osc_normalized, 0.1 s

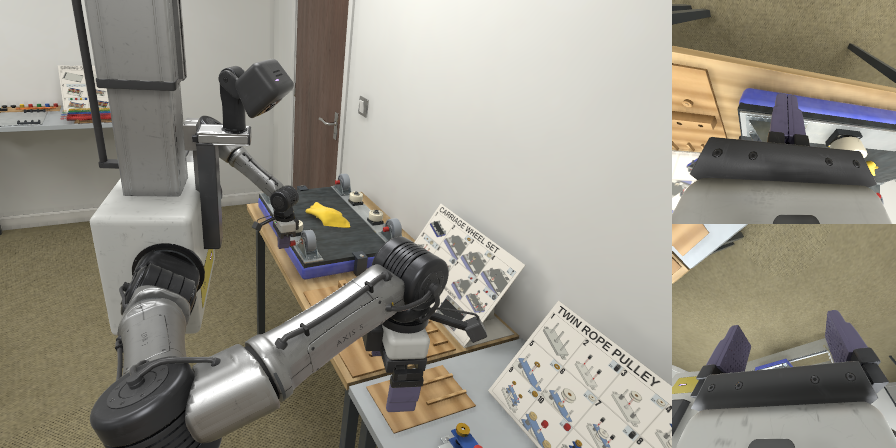R 407 -448 438, 0 0 -100, 0 -100 0, 94. L 276 482 111, 0 0 -100, -28 96 0, 0. Base. Camera 233 -927 932, 14 88 -46, 99 -12 7

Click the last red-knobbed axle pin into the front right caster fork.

[0.000, 0.000, 0.000, 0.000, 0.000, 0.000, -1.00, 0.000, 0.000, 0.000, 0.000, 0.000, 0.000, 0.99, 0.000, 0.000, 0.000]
